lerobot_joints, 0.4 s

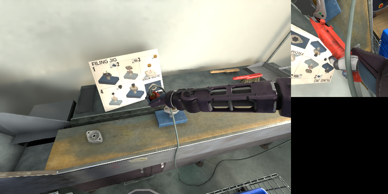R joints 107 19 -122 110 2 -8 -45, 489 154 230, 58 81 5, -38 32 -87, 0, tips 46 50 81, 21 41 96, 6 21 71, -6 22 73, -16 23 69. Torso joints 600. Base. Head 22 45. Camera 128 30 578, 66 26 -71, 37 -93 0
{"j1.pos": 107.4, "j2.pos": 18.9, "j3.pos": -122.3, "j4.pos": 109.6, "j5.pos": 1.8, "j6.pos": -8.1, "j7.pos": -44.7, "grip.pos": 0, "thumb_x.pos": 45.8, "thumb_y.pos": 49.7, "thumb_z.pos": 81.1, "index_x.pos": 20.6, "index_y.pos": 41.5, "index_z.pos": 96.5, "middle_x.pos": 5.6, "middle_y.pos": 20.8, "middle_z.pos": 70.9, "ring_x.pos": -5.6, "ring_y.pos": 21.7, "ring_z.pos": 73.3, "little_x.pos": -15.9, "little_y.pos": 23.3, "little_z.pos": 69.5, "t1.pos": 599.6, "forward.pos": 0.0, "left.pos": 0.0, "turn_left.pos": 0.0, "pan.pos": 21.6, "tilt.pos": 45.1}

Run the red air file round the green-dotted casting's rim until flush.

{"j1.pos": 110.3, "j2.pos": 17.5, "j3.pos": -124.6, "j4.pos": 110.0, "j5.pos": 4.2, "j6.pos": -8.8, "j7.pos": -43.3, "grip.pos": 0, "thumb_x.pos": 39.3, "thumb_y.pos": 64.0, "thumb_z.pos": 69.0, "index_x.pos": 17.8, "index_y.pos": 35.7, "index_z.pos": 93.6, "middle_x.pos": 5.7, "middle_y.pos": 21.5, "middle_z.pos": 66.9, "ring_x.pos": -5.9, "ring_y.pos": 21.7, "ring_z.pos": 72.2, "little_x.pos": -13.1, "little_y.pos": 20.5, "little_z.pos": 62.7, "t1.pos": 599.8, "forward.pos": 0.2, "left.pos": -0.1, "turn_left.pos": 0.0, "pan.pos": 21.5, "tilt.pos": 45.1}
